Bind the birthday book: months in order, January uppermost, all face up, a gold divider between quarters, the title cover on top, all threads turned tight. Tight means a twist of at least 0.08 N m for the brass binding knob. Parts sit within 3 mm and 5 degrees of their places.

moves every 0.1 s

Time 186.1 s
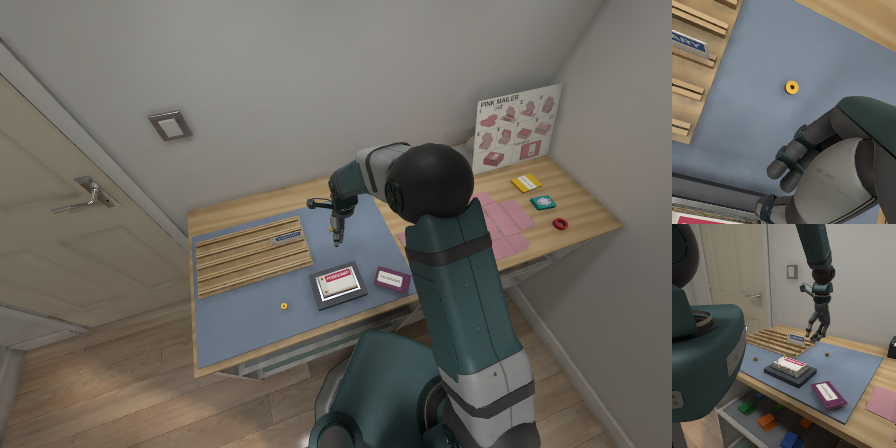C558 R502685351495580440507560579016t515531624i521562625m504561626e530563302 E526557

R496500499
R497500499500499500500 B500500499
R497500498
R498500499
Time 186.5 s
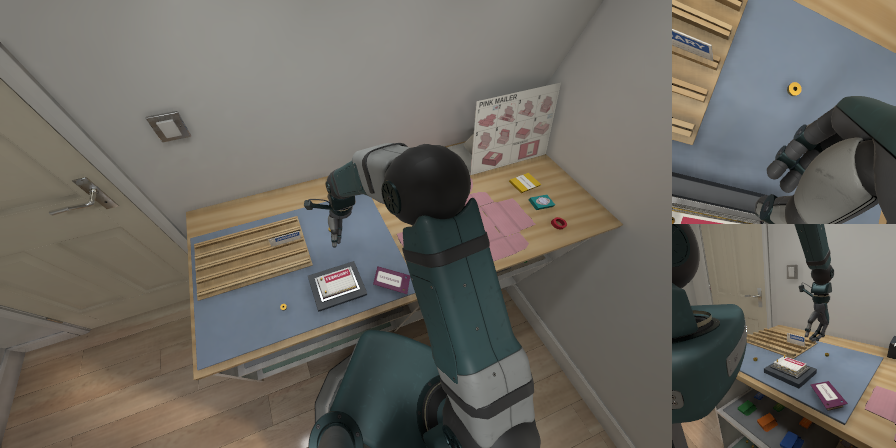C558 R501685351496580440506560580016t515531624i521562625m504561626e529563302 E526557

R499500500
hold
hold
R494500502503498501500
R488501506507496503500
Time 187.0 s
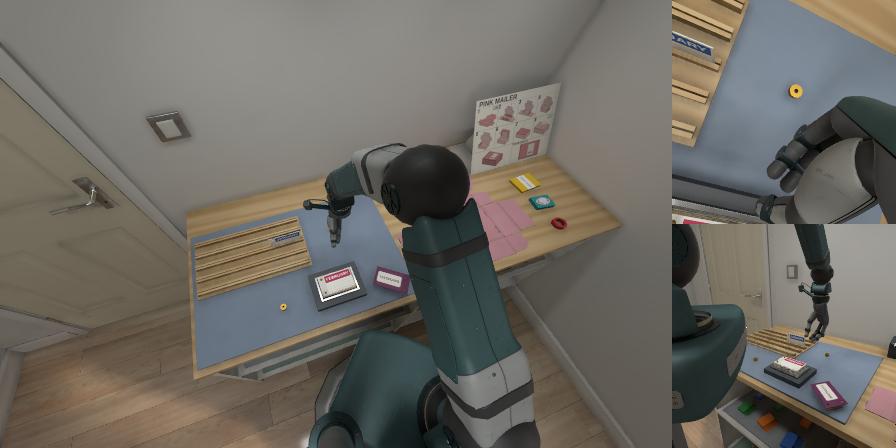C558 R500685351496581441504559581016t515531624i521562625m504561626e529563301 E526557

R482502508510495504500
R478502510512494505500
R475502510513493506500
R474503511514493506500
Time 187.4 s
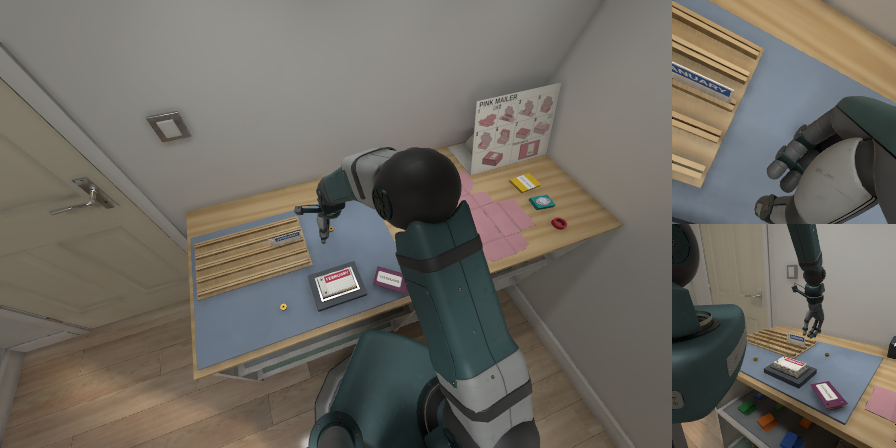C558 R490687356495589455493544589016t515531624i521562625m504561626e526562300 E526557

R474504511514494506500
R475506511514494506500
R475508511514494506500
R474509510514494507500
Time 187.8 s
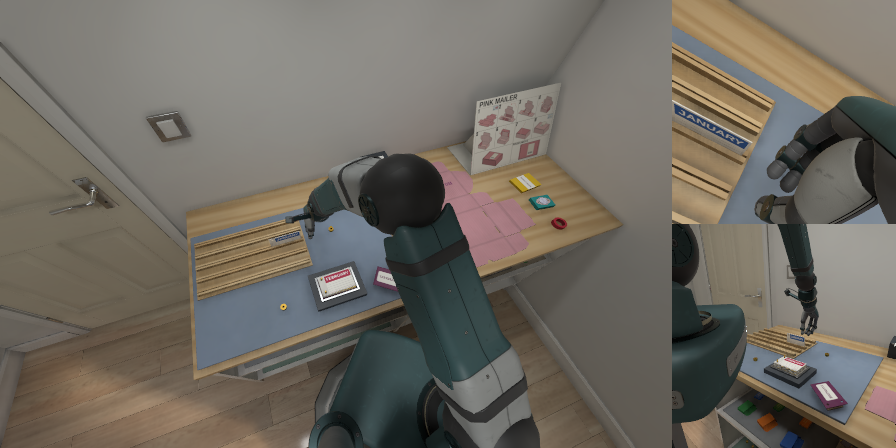C558 R479689362490596474480524595016t515531624i521562625m504561626e521565300 E526557

R475511510514494507500
R477512510513495506500
R481510508510496505500
R487507505507497504500
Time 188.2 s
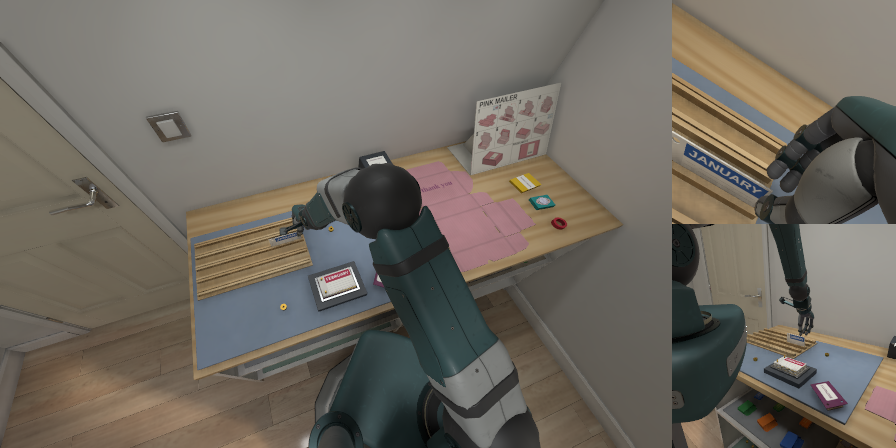C558 R469694366483598491471504596016t515531624i521562625m504561626e517570301 E526557

R493503502504499502500
R498500501
hold
hold
R500511500
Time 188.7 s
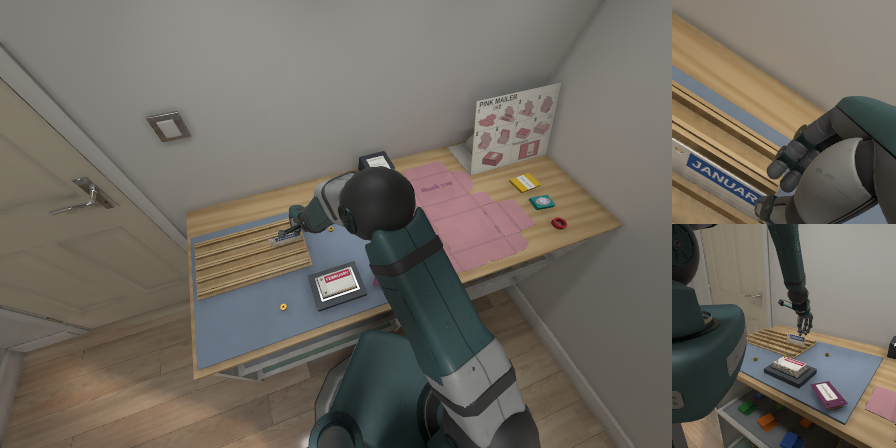C558 R467695367481598494470500595016t515531624i521562625m504561626e516572302 E526557

R501520500
R501519500
R501512500
R500505500
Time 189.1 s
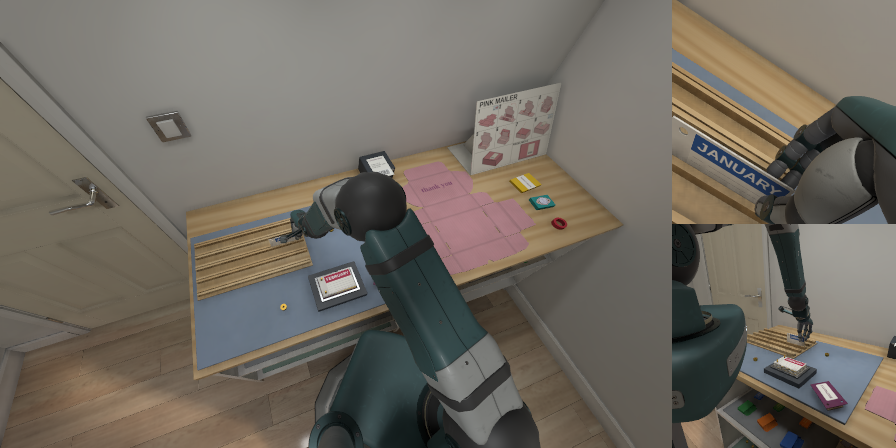C558 R467702367481598494470500596016t515531624i521562625m504561626e514577304 E526557

hold
R500500500
Rt500505500i500496500m500494499
hold
